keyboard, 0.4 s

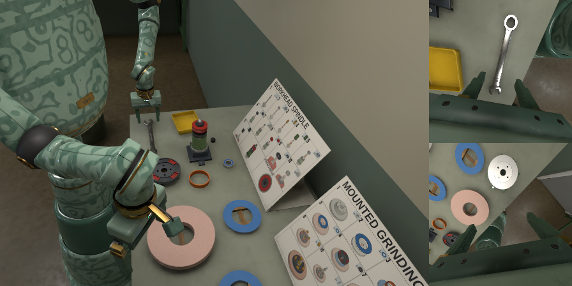R -109 532 296, 0 100 0, -39 0 -92, 110. L -230 725 943, 0 100 1, -97 0 -25, 64. Base. Camera 811, 4 67 75, 100 -6 0

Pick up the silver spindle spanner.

L> d4 f17 s10 x30
